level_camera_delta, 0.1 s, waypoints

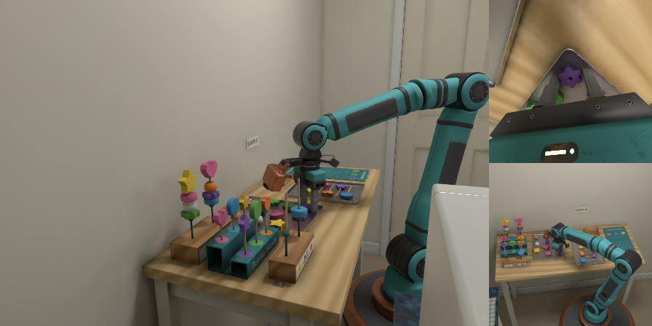R 191 388 1023, 0 100 0, 42 0 -91, 46. Camera 413, -1 23 97, 100 4 0

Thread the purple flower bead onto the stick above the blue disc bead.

R500500500499500500490
